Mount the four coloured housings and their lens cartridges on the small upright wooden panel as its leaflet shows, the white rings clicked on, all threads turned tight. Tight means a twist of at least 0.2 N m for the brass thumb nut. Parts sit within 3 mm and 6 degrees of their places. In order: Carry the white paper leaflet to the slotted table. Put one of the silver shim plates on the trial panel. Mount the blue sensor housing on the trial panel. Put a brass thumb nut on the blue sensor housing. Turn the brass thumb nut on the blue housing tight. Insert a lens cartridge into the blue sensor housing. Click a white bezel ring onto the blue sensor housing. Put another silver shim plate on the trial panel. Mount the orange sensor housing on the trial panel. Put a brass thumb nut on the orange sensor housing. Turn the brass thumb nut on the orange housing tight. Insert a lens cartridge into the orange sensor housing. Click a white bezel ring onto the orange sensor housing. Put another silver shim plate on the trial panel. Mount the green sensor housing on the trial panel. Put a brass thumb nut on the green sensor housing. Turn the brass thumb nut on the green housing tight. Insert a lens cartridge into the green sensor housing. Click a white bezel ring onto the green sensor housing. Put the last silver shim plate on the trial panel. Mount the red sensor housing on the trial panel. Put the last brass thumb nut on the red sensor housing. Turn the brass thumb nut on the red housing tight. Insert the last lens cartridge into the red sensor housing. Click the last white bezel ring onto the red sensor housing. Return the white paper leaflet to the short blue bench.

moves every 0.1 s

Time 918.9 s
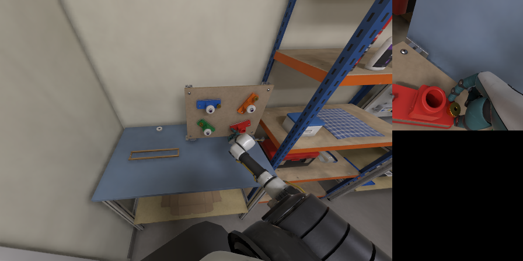C542 R561644414491501600504600500009t501530625i529563625m507545575r491541566l479539559e577611289 E470542

Rt511494500i490506500
Rt513495500i488505500
Rt499501500i501499500
Rt501500500i499501501m500499500
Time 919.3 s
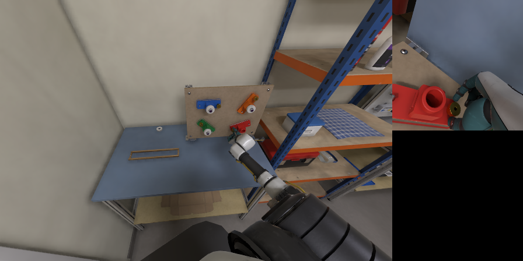C542 R561644414491500600504600500015t509526625i522567625m507545575r491541566l479539559e577611289 E470542

Rt504499499i497502500m499499500
Rt506498499
Rt503508499i496496499
Rt501506500i498496500
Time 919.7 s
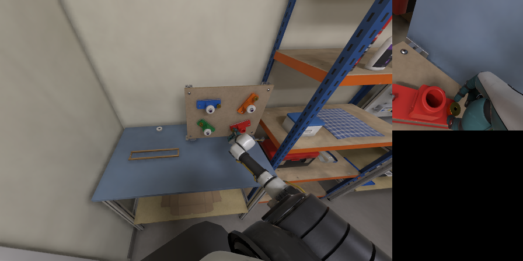C542 R561644414491500600504600500013t515527624i516567625m506544574r491541566l479539559e577611289 E470542

hold
Rt501499500i500496500
Rt500498500i500495500
Rt500503499i500499499
Rt501511497i501495498m500500499r499500499l500500499
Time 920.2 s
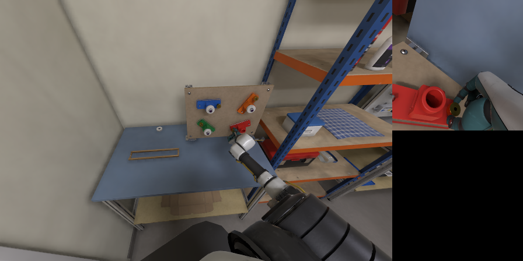C542 R562644414491501600504600500012t515526625i515564626m506544574r491541566l479539559e577611289 E470542

Rt502517496i502490497m500500497r499500497l500500497
Rt502519495i502486496l501500497
Rt502517495m500500497r500500497
Rm500500497r500500497l501501498
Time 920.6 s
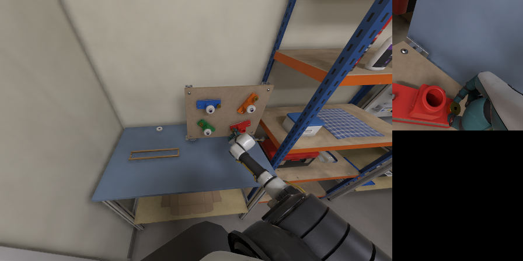C542 R561643414491500600504600500009t515529624i516564625m506544571r490540562l479539556e577611289 E470542

Rm500500497l501501498
Rm500500497r500500497l500500498
Rm500500497l500500498
Rm500500497r500501497l500500498
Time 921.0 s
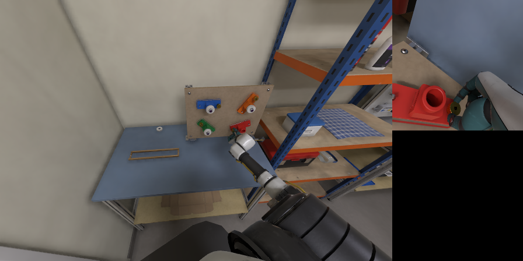C542 R561643414491500600504600500010t515529624i516563625m506544568r490540559l479540554e577611289 E470542

hold
Rm500500497r500501498l500501498
hold
hold
Rm500501499r500501499l500501499
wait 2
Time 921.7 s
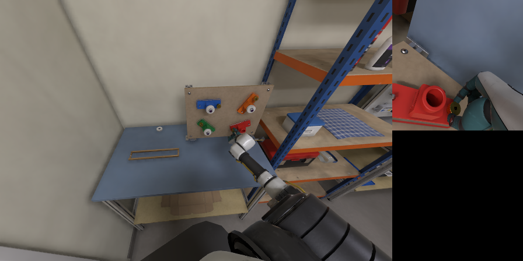C542 R561643414491500600504600500010t515529624i516563625m506545563r490542556l478542551e577611289 E470542

hold
Rt501509498i501492498m500500501r500500501l500500501
Rt500496500i500504500m500500502r500499502l500499502
Rt498496500i502505500m500499503r500499503
Rt493498500i506503500m500500503l501499502
Rt488503500i512498500r500500502
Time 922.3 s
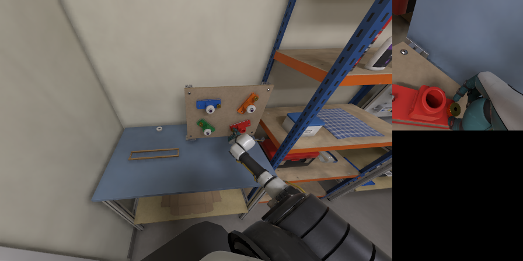C542 R562644414491501600504600500016t510526624i520567625m506545566r490541559l478541553e577611289 E470542

Rt486507500i513493500m500500502r500500502l501500501
Rt491508500i509492500l500500501
Rt500510500i500491499m500500502l500500501
Rt509514499i493487497r500500501l500500501
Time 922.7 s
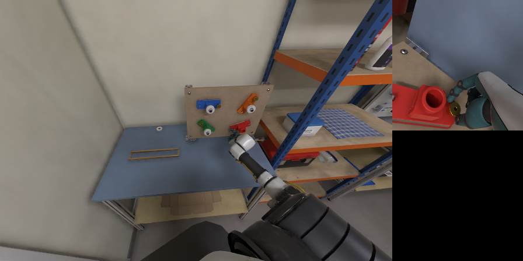C542 R561644414491500600504600500002t500534625i530557625m506545568r490541561l478541554e577611289 E470542

Rt513515497i491485494
Rt515510499i494489496
Rt514510498r500500501
Rt515511497i495489495l500500501
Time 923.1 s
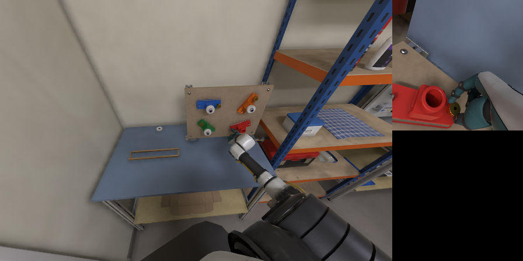C542 R561644414491500600504600500002t503534625i527558625m506545569r490541561l478541555e577611289 E470542

Ri494489494m500500501
Rt514513496i493488494
Rt515515495i494487494
Ri495486494
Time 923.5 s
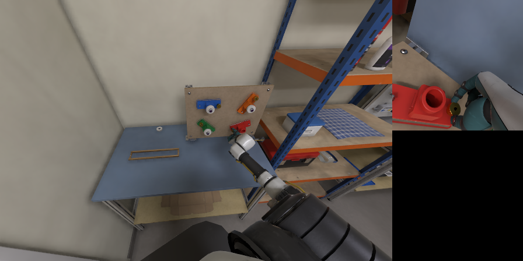C542 R561644414491500600504600500009t509529625i520561625m506545570r490541562l478541556e577611289 E470542

Rt513518494i497485495
hold
Rt504500499i498502500
Rt501496500i499504500
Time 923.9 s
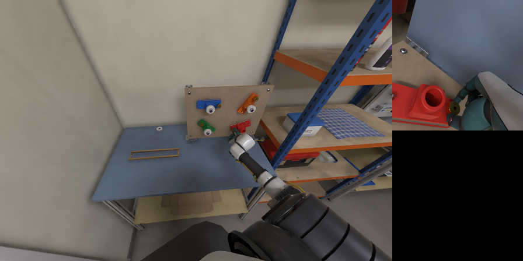C542 R561644414491500600504600500012t516528625i515564625m506545570r490541562l478541556e577611289 E470542

Rt500496500i500505500
Rt496498500i504503500
Rt489501500i510500500
Rt485505500i514495500
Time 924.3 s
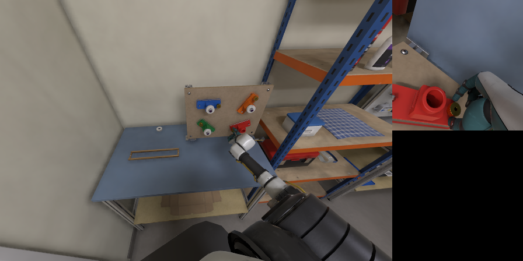C542 R561644414491500600504600500015t509526625i523567626m506545570r490541562l478541556e577611289 E470542

Rt486508500i512493500
Rt495510499i504491499
Rt505513499i496488497
Rt513515498i492484495
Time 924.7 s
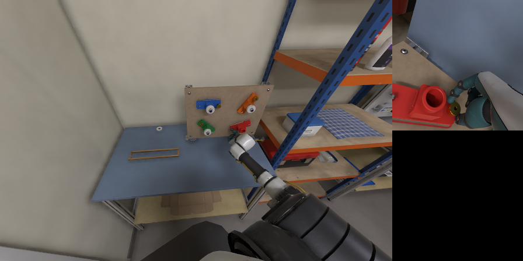C542 R561644414491500600504600500001t500535625i529557625m506545570r490541562l478541556e577611289 E470542

Rt515510499i493488496
Ri494489496
Rt515510498i494489495
Rt514512497i494489495
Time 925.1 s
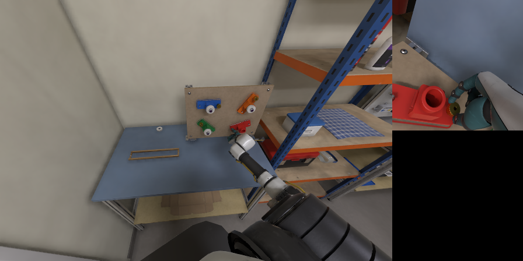C542 R561644414491500600504600500004t505532625i527558625m506545570r490541562l478541556e577611289 E470542

Rt514513496i493488494
Rt514515495
Rt513517494i495486494
hold
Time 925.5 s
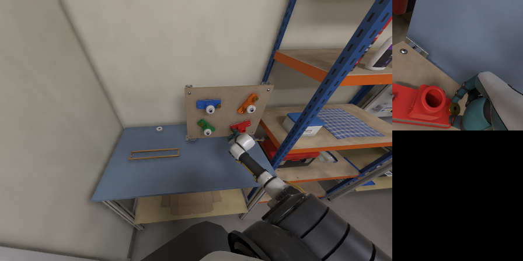C542 R561644414491500600504600500009t512529625i519562625m506545570r490541562l478541556e577611289 E470542

Rt510519494
Rt503500499i497501500
Rt502498499i497504500
Rt502496499i498505500
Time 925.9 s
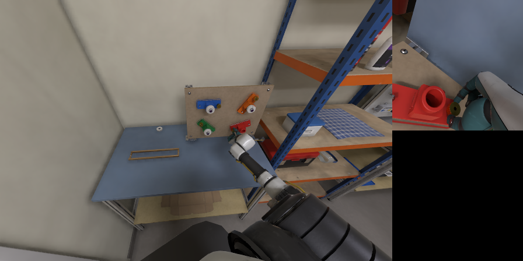C542 R562644414491501600504600500013t515527624i515565625m506545570r490541562l478541556e577611289 E470542

Rt499497500i501504500
Rt492500500i508501500
Rt486504500i513497500
Rt485508500i514493500
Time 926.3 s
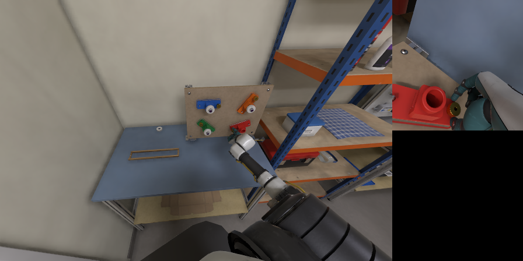C542 R561644414491500600504600500013t505527624i526565625m506545570r490541562l478541556e577611289 E470542

Rt492509500i508492499
Rt502511499i500490498
Rt510514498i493486496
Rt513515498i492485495
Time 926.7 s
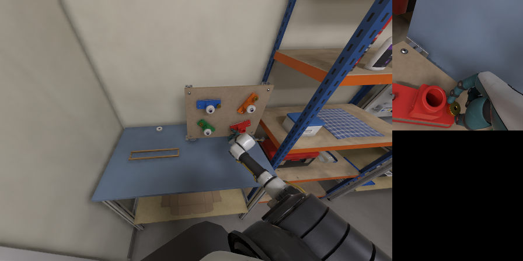C542 R561643414491500600504600500001t502535624i529556625m506545570r490541562l478541556e577611289 E470542

Rt514510499i493489496
hold
Rt514511497i493490495
Rt514513496
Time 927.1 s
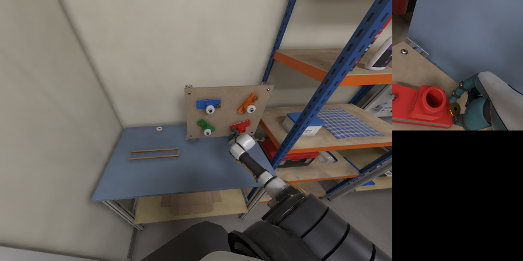C542 R562644414491500600504600500005t505531625i525559625m506545570r490541562l478541556e577611289 E470542

Rt514514495i494488494
Rt514516494i495487494
Ri495486494
Rt511518494
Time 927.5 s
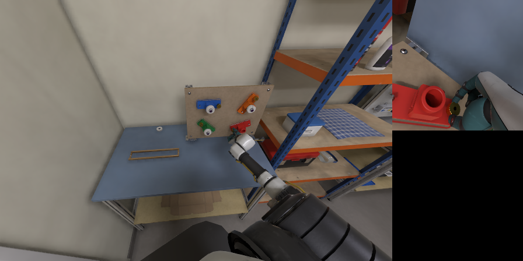C542 R561644414491501600504600500010t513529625i518562625m506545570r490541562l478541556e577611289 E470542

Ri499485495
Rt503499499i498503500
Rt502496499i499506500
Rt500496500
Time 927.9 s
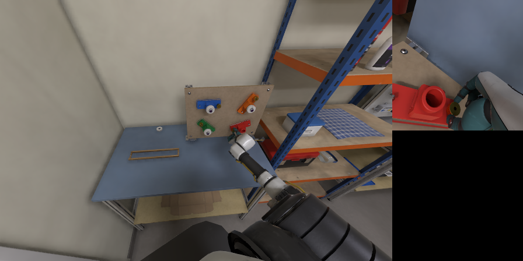C542 R561644414491501600504600500014t516526624i515566625m506545570r490541562l478541556e577611289 E470542

Rt495498500i505503500
Rt488502500i511498500
Rt484507500i514494500
Rt488509500i511492500
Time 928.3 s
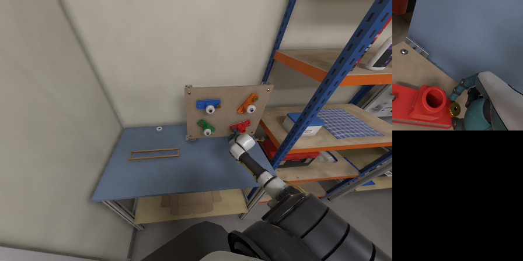C542 R561644414491500600504600500011t502528624i529564625m506545570r490541562l478541556e577611289 E470542

Rt497510500i503491499
Rt507513499i495487497
Rt513515498i492485495
Rt515510499i493489496
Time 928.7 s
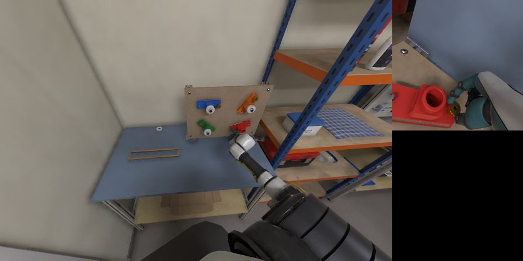C542 R561644414491500600504600500000t501535624i529556625m506545570r490541562l478541556e577611289 E470542

hold
Rt514510498
Rt515512497i494489495
Rt515513496i493489495
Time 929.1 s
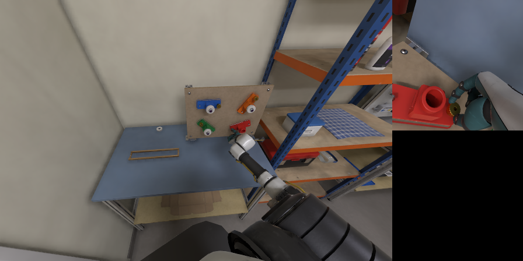C542 R561644414491500600504600500004t504533624i525558625m506545570r490541562l478541556e577611289 E470542

Rt515514495i493488494
Rt516515495
Ri497486494
Rt514518495
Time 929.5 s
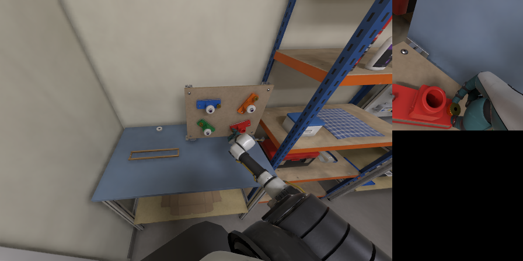C542 R561644414491501600504600500009t508530624i518561625m506545570r490541562l478541556e577611289 E470542

Rt508499500i496503500
Rt507496500i497505500
Rt507496500i498506500
Rt500498500i503503500
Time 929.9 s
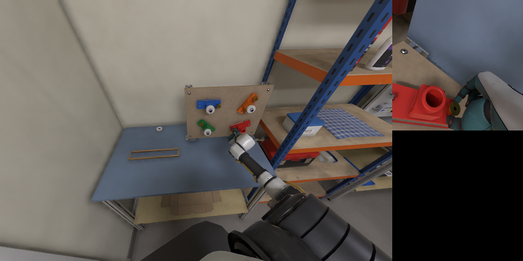C542 R561644414491500600504600500015t516526625i515567625m506545570r490541562l478541556e577611289 E470542

Rt491500500i509500500
Rt485505500i514495500
Rt486508500i513493500
Rt493509499i506492499
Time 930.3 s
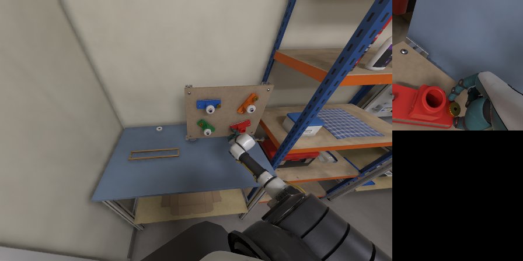C542 R561644414491500600504600500008t500530625i531562625m506545570r490541562l478541556e577611289 E470542

Rt504512499i498489498
Rt511515498i492485496
Rt513515498i492486495
Rt514509499i494489496
Rt514510498i494490495
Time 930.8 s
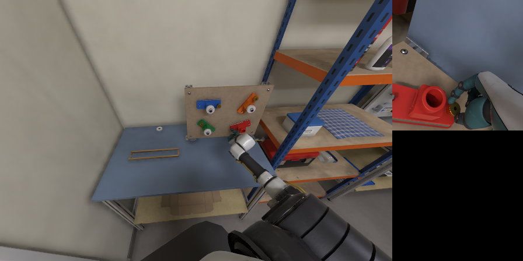C542 R561644414491500600504600500001t502535625i528557625m506545570r490541562l478541556e577611289 E470542

Rt515511497i494489495
Rt515512496i493489494
Rt516513496
Rt517514496i495488495
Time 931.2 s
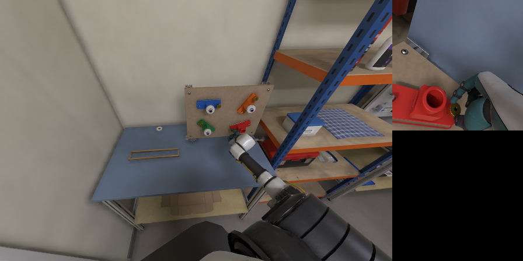C542 R562644414491501600504600500004t503533624i523559625m506545570r490541562l478541556e577611289 E470542

Rt517515495i496487495
Rt517516495i496487495
hold
Rt512511498i499491497
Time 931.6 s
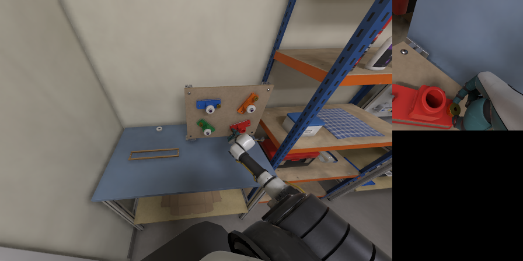C542 R561644414491501600504600500008t507531624i516561625m506545570r490541562l478541556e576612289 E470542

Rt509500500i499501499
Rt509494500i499507500
Rt508494500
Rt503497500
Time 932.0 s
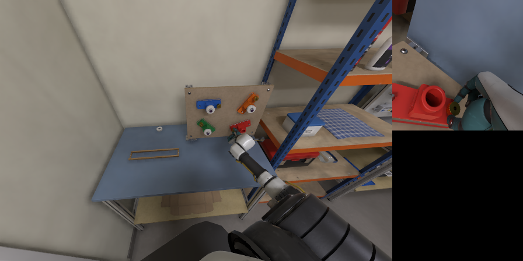C542 R561644414491500600504600500015t516526624i515567625m506545570r490541562l478541556e577611289 E470542

Ri500501500
Rt499499500i501500500
Rt500501500i499500500
Rt499500500i499500500m500500502r500500502l500500501
Rl501498503
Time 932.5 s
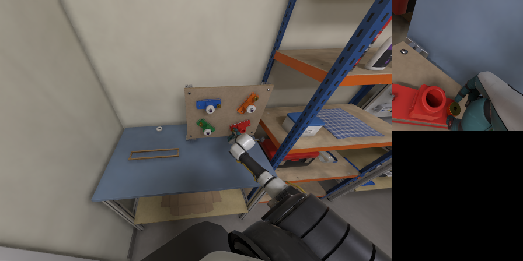C542 R561644414491500600504600500017t515525624i515569625m506545571r490541563l478541556e577611289 E470542

Rm500500502
Rt500498500i500502500m500500502r500500502l501499503
hold
R499498500500500496500m500499501r500499501l500500501
R499498500501500490500m500499501r500499501
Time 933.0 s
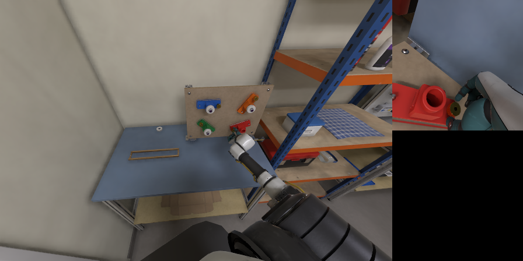C542 R561644414491501600507600500019t515523624i515571625m506544573r490541566l479539560e576612289 E470542

R499498500502500484500
R498499500502500482500
R498498500502500482500
R499498500502500482500
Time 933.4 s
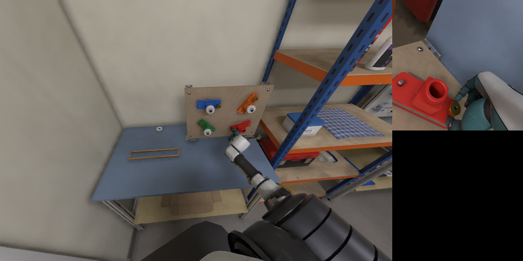C542 R561644415491500600527596502019t515523624i515571625m506544574r490540566l479539560e571615289 E470542

R499498500502500482500
R499498500502500482500
R499498500502500482500
R499498500502500482500
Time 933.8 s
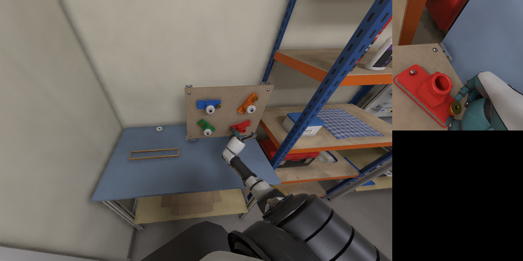C542 R561643415491500600552585505019t515523624i515571625m506544574r490540566l479539560e566618289 E470542

R499499500502500482500
R499498500502500482500
R499498500502501486500
R500498499501501492500
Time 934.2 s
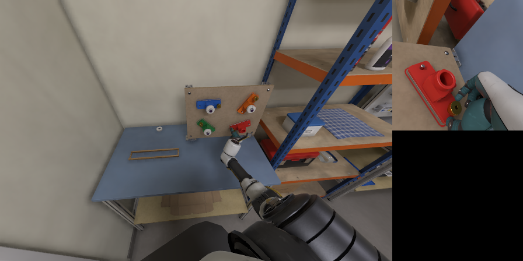C542 R561643415491500600568573506019t515523624i515571625m506544574r490540566l479539560e561619290 E470542

hold
R499498499
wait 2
Rt500504500i500496500
hold
Ri500496500
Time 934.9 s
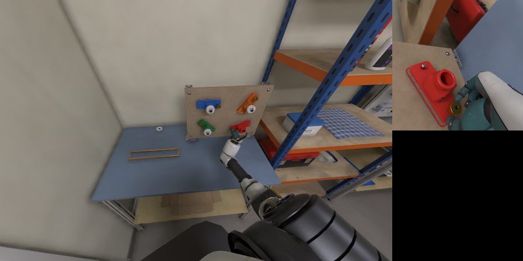C542 R561643415491500600570571506015t515526624i515568625m506544574r490540566l479539560e561619290 E470542

Rt500503500i500496500
Rt500503500i500496500
Ri500496500
Rt500505499i501494499
Rt501519494i503481493m500500498r500500498l500500498
Rt503531487i506469486m500500497r500500497l501500497
Rt504534485i507466483m500500497
Rt504535484i507466483m500500497r500500497l501501497
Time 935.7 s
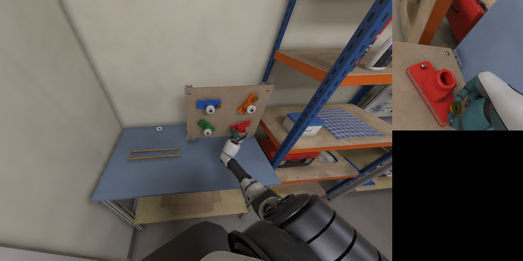C542 R561643415491500600570571506008t516530624i515563625m506544571r491540564l479539557e561619290 E470542

Rt503534485m500500497r500500497
Rm500500497l500500498
Rm500500497r500500497l500500498
hold
